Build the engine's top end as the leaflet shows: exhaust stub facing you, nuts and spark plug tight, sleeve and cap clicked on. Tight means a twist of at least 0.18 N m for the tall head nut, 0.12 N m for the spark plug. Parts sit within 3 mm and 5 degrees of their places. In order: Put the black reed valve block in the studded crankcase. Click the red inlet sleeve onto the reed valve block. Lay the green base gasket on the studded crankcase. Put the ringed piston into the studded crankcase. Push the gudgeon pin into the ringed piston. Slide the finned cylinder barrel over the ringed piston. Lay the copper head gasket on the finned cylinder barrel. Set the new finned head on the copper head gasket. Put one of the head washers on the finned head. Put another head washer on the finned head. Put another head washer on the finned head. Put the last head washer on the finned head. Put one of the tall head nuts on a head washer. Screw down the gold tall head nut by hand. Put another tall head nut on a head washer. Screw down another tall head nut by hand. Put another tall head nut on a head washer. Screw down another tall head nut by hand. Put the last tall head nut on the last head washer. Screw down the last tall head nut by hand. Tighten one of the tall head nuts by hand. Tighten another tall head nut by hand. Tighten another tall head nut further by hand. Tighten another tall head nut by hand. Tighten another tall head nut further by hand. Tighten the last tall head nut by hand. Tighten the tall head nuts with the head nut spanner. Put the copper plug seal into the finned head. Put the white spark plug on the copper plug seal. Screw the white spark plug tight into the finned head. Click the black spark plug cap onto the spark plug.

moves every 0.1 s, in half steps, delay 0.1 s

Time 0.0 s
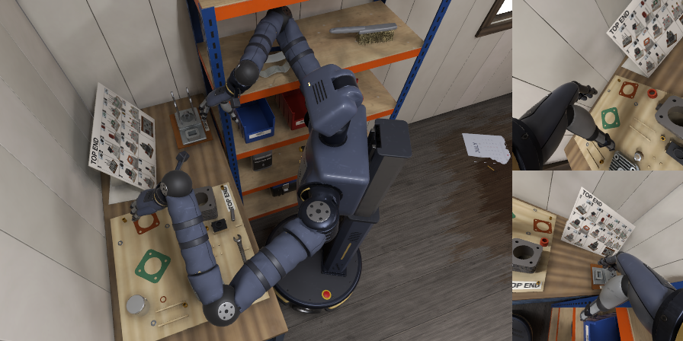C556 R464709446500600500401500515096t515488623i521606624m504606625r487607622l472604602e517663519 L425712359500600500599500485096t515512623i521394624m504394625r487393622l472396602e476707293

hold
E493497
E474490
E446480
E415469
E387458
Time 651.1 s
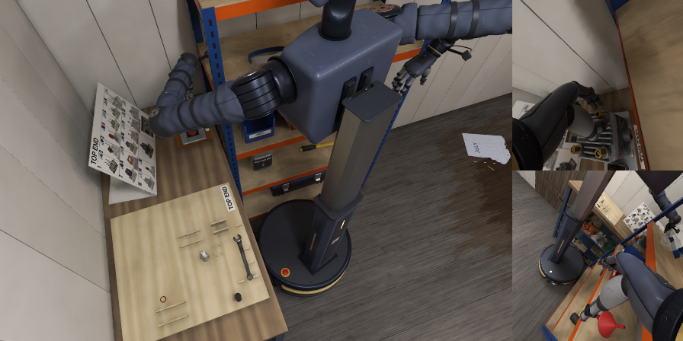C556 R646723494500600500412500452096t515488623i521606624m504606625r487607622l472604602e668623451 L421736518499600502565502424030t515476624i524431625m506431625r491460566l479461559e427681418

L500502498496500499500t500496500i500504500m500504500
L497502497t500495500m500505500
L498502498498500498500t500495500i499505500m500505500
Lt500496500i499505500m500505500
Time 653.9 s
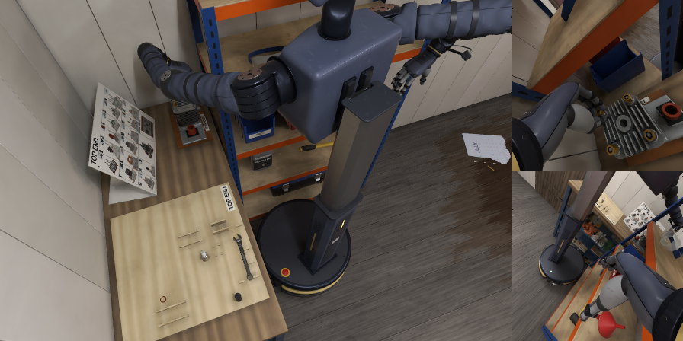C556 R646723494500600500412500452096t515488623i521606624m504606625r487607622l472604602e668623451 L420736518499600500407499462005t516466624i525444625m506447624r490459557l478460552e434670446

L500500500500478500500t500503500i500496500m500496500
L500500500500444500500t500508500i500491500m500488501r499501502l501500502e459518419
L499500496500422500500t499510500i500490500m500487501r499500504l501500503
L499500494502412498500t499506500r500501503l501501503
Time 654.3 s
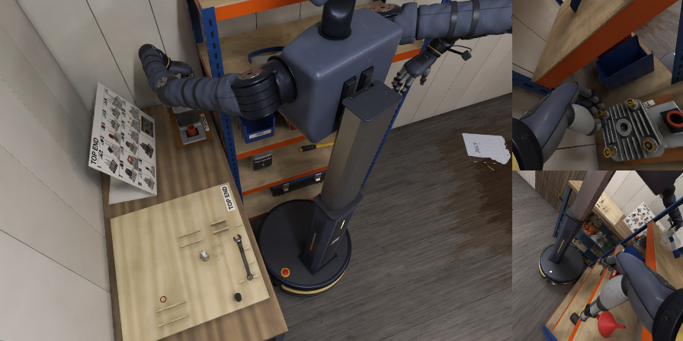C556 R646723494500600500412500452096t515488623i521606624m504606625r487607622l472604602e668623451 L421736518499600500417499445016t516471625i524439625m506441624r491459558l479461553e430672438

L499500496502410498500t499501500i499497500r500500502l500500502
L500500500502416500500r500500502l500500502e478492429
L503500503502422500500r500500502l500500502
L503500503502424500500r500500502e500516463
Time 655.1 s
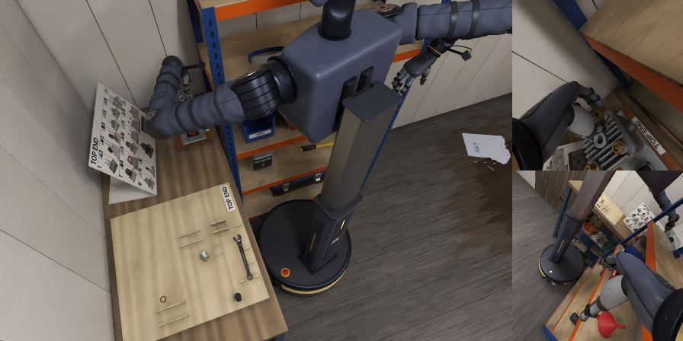C556 R646723494500600500412500452096t515488623i521606624m504606625r487607622l472604602e668623451 L421736518500600501522501403029t515476625i524432625m506431625r490459565l479461559e427681414

L498500500500428500500
L498500502500468502500
hold
hold
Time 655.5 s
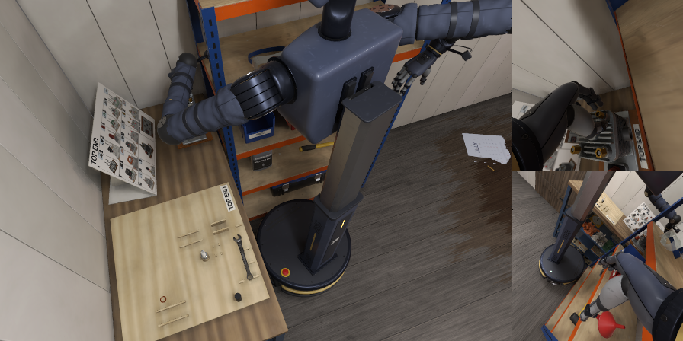C556 R646723494500600500412500452096t515488623i521606624m504606625r487607622l472604602e668624451 L421736518500600502565501424029t515476625i524432625m506431625r490460566l479461559e432689417

L499502496
hold
hold
L502502500
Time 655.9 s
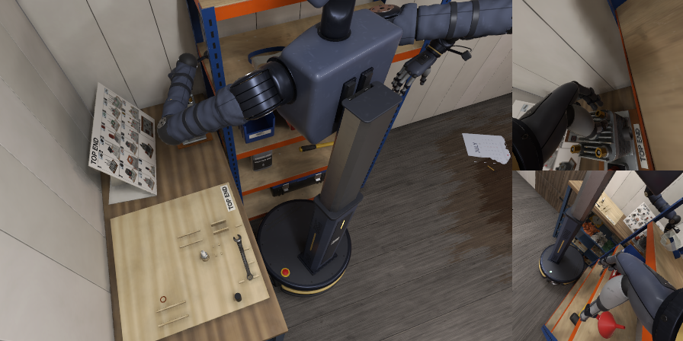C556 R646723493500600500412500452096t515488623i521606624m504606625r487607622l472604602e668624451 L420736517500600502565501424029t515476625i524432625m506431625r490460566l479461559e432689417

L502502498
hold
hold
hold
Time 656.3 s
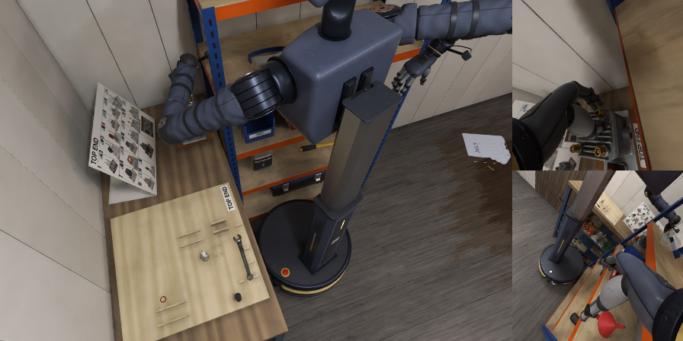C556 R646723494500600500412500452096t515488623i521606624m504606625r487607622l472604602e668624451 L421736517500600501565501424029t515476625i524432625m506431625r490460566l479461559e432689417

L498498500498500498500t500494500i500505500m501505500
L496498501496500499500
L496498501t500494500i500505500m500505500
Lt500495500i500505500m500505500
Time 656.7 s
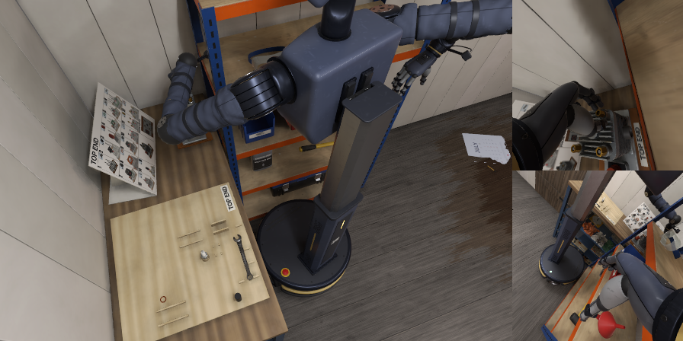C556 R646723494500600500412500452096t515488623i521606624m504606625r487607622l472604602e668624451 L420736517500600500565500424021t515471625i524435625m507435625r490460566l479461559e432689417

Lt500495500i500505500m500505500
L500500500500506500500t500495500i500505500m500505500
L500500500500542500500t500500499i500506500m500505500
L498500502500578500500t500501499i500506500m500505500
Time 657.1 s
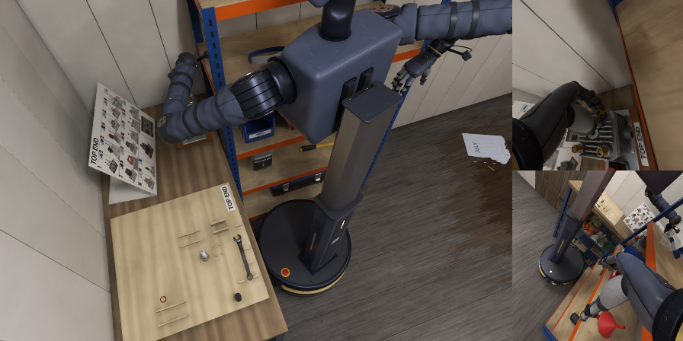C556 R646723494500600500412500452096t515488623i521606624m504606625r487607622l472604602e668624451 L420736517501600499564499423011t515467625i524441626m507441625r490460566l479461559e432689417

L498500500500588500500i500506500m500500499e470456484
L498500500502584500500t500491498i499503499m500501499
L498498500502580498500t501485496i498505496m499504497r500500497l501499498
L500500498500578498500t501481494i498508496m499508497
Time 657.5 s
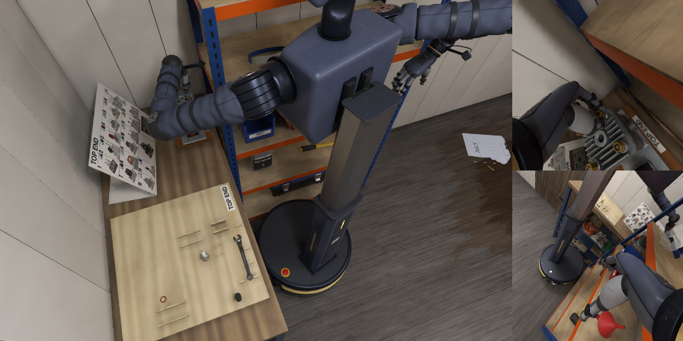C556 R646723494500600500412500452096t515488623i521606624m504606625r487607622l472604602e668623451 L420736518500600499509499400008t515467624i524445627m507444625r490460566l479461559e427681415

L498498502502578500500i498509496r500500497l501500497
L499498504502584500500t500485495r500500497l500500497
L501498504500592500500m500505497
L501498504500592500500r500500497l500500498
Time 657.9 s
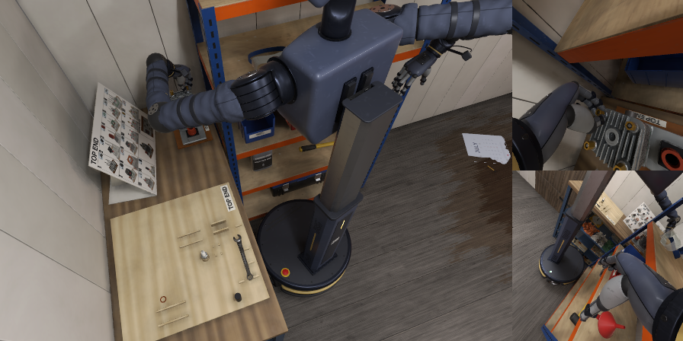C556 R646723493500600500412500452096t515488623i521606624m504606625r487607622l472604602e668624451 L420736517499600499452499412003t516464624i524445625m506446624r490460562l479461556e427679423

L501498504500584498500r500500497l500499498
L502498502500572498500
L502498502500544500500t499485495r499499498l500499498
hold
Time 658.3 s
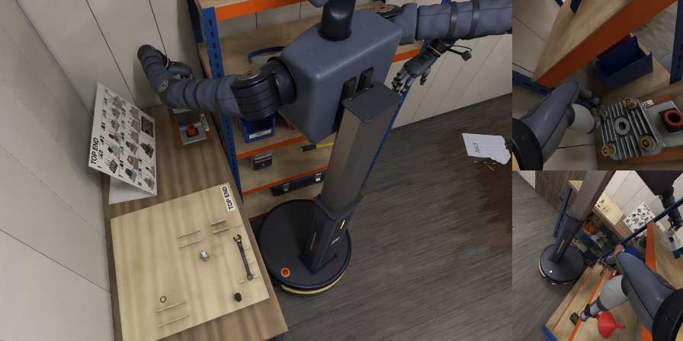C556 R646723494500600500412500452096t515488623i521606624m504606625r487607622l472604602e668623451 L420736517500600500410500456003t517464624i524444625m506446624r491460558l479460553e434673444

hold
L502498502t498485495r500499499l500499499
Lt498487495i498508497m500505498
Lt499494498i499504499m500502499
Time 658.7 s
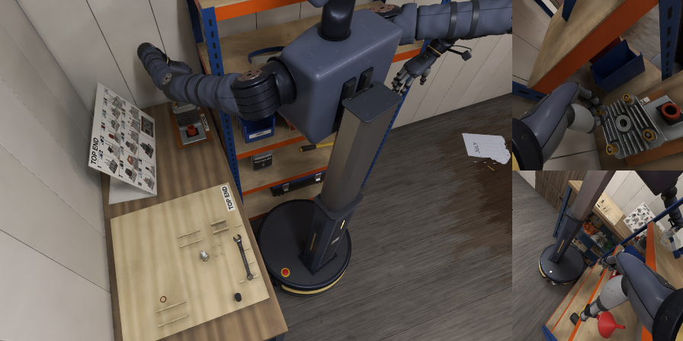C556 R645723493500600500412500452096t515488623i521606624m504606625r487607622l472604602e668623451 L420736517499600500407499463003t516464624i524444625m506446624r490459557l478459552e435672447

L502498502500498500500t501500500i500499500m500499500r500501501l500501501
Lt500501500i500498500m500498500
L502498502500498500500t500502500i500497500m500497500
L500500502500476500500t500503500i500496500m500496500
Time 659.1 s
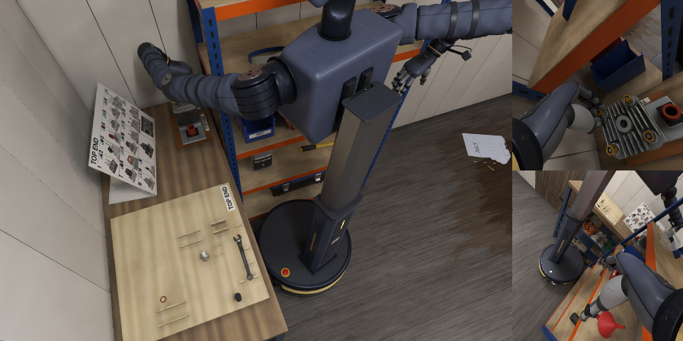C556 R646723494500600500412500452096t515488623i521606624m504606625r487607622l472604602e668623451 L420736517499600500408499462006t517466624i524443626m506445624r490459557l478459552e435672446

L500502500500444500500t499509500i500490500m500490501r500500502l501500502
L499500496502422500500t499510499i500490500m500489501r500502503l501502503e460530396
L499500496502412500500t499506500r500501505l501502503
L499500496502408500500t499501500r500500504l501502503
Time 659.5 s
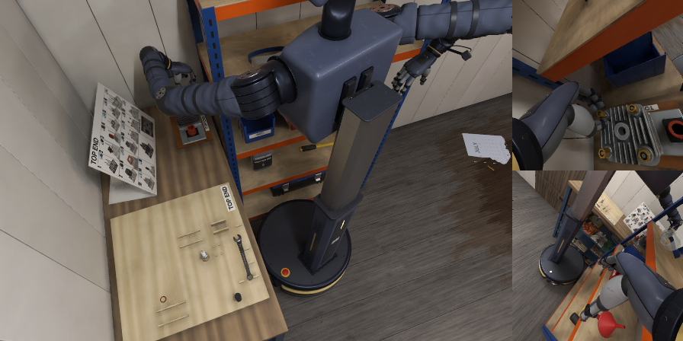C556 R646723494500600500412500452096t515488623i521606624m504606625r487607622l472604602e668623451 L420736518499600499427499432025t516474624i524434626m506435625r490460560l478460554e430677432

L502500500502410500500r500500503l500500502
L502500502502414500500t500499500r500500502l500500502e498522445
L505500503502416500500r500500502e523552464
L502500502502412500500l500500501e545576483
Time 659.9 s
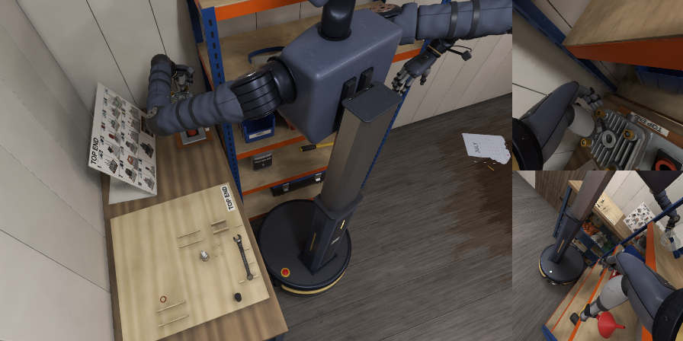C556 R646723494500600500412500452096t515488623i521606624m504606625r487607622l472604602e668623451 L420736517500600499484499401029t515476624i524431626m506432625r490461564l479462558e427681417

L500500500500406500500l500499501e552572502
L498502498500402500500r500499501
L498500500500422502500
L498500500498460502500
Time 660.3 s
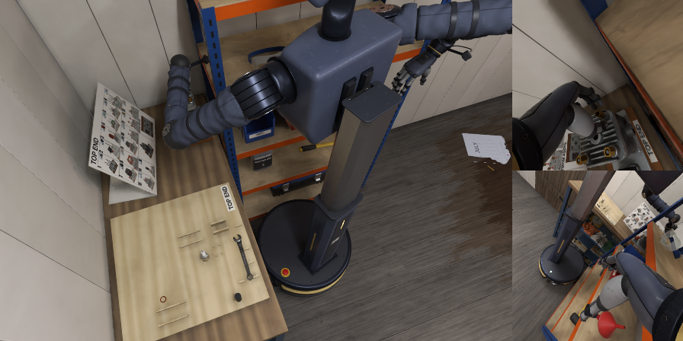C556 R646723493500600500412500452096t515488623i521606624m504606625r487607622l472604602e668623451 L421736518500600500550500414029t515476624i524431626m506432625r490460565l478461559e436694416

hold
hold
L500502498
L500502498t500495500i500506500m501504500
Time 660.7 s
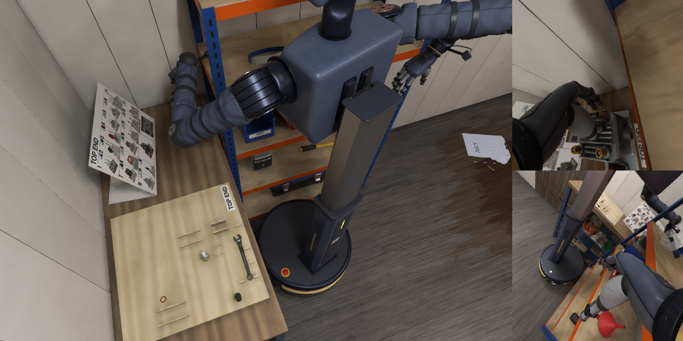C556 R646723494500600500412500452096t515488623i521606624m504606625r487607622l472604602e668623451 L420736518499600500565500424029t515476624i524431626m506432625r490460566l478461559e439696418

L499502496
L497504497500500498500t500495500i499506500m500505500
L498502498t500496500i499506500m500505500
Lt500496500i500506500m500505500
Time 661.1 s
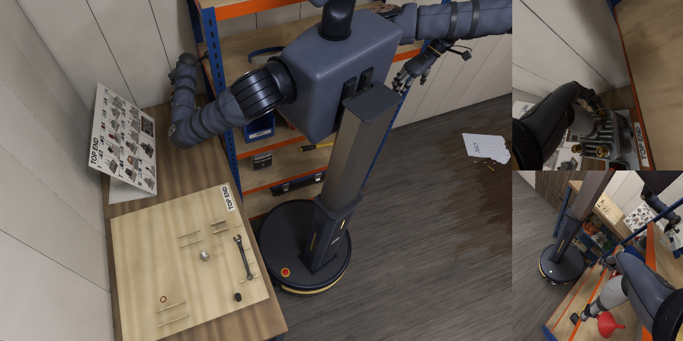C556 R646723494500600500412500452096t515488623i521606624m504606625r487607622l472604602e668623451 L420736517500600500565500424019t515471624i524437626m507436625r490460566l478461559e439696418

Lt500496500i500506500m500505500
L500500500500522500500t500495500i500506500m500505500
L500500500498562500500t499500500i500503500m500505500
L500500500498588500500t500501500i500500499m500505500
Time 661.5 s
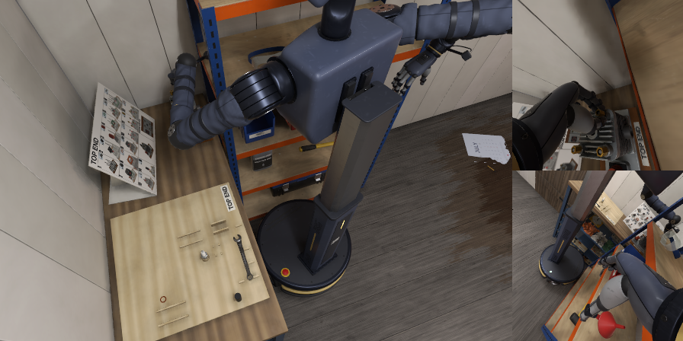C556 R646723494500600500412500452096t515488623i521606624m504606625r487607622l472604602e668623451 L420737517500600500560500420009t515467625i524443626m506442625r490460566l478461559e438696417

L498500500500592500500t500494498i499505498m500501499
L500500500502590498500t501487496i498508497m499503497r500500498l501500499e473460506
L500500498502590498500t502482494i498511496m499505496r500500497l501500497
L500498500502590500500t501483494i498511496m500506497r500500497
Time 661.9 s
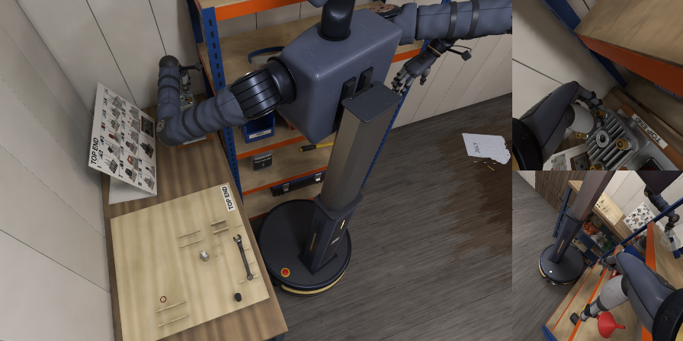C556 R645723494500600500412500452096t515488623i521606624m504606625r487607622l472604602e668623451 L420737517499600499506499400007t515466624i524444626m506445625r490460566l478461559e431688416

L500498502500594500500r500500497l501500497
L500498502500598498500t500485495r500500497
L500498502500592498500r500500497l500500498
L502498502500586500500m499507497r500500497l500500498
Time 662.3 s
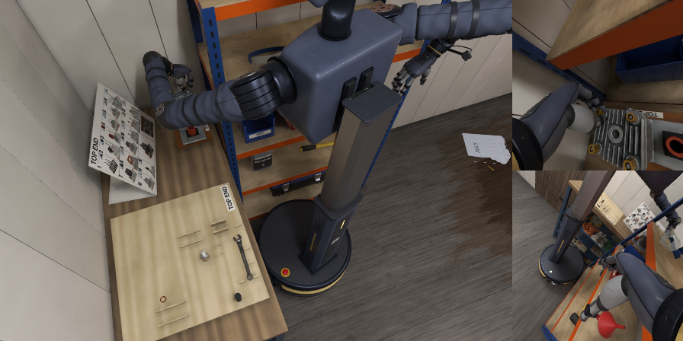C556 R646723494500600500412500452096t515488623i521606624m504606625r487607622l472604602e668623451 L420737517499600499434499425000t516461623i524447625m507446624r490460561l479461555e432682429

L502496502500568500500t501489496i497509497r500499497l500500498
L502496502500534500500l500499498
Lt502488496r500499498
Lt501486495m500505497l500499499
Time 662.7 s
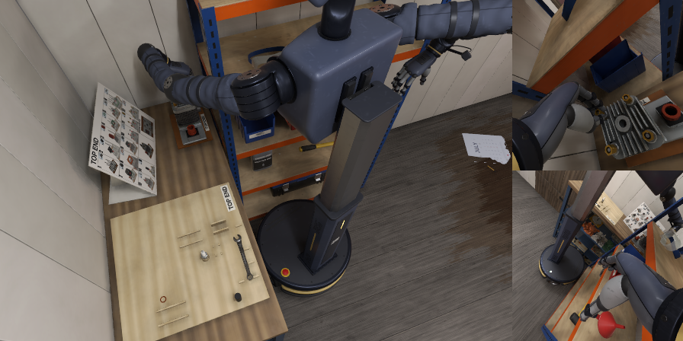C556 R646723494500600500412500452096t515488623i521606624m504606625r487607622l472604602e668623451 L420737517500600500407500463000t515462623i524447626m506447624r490459558l479460553e436674447

hold
Lt501488496i497509496m500504497r499499499l500499499
Lt501491497i498508497m500503498
Lt501490497m500504498r499499499l500499499
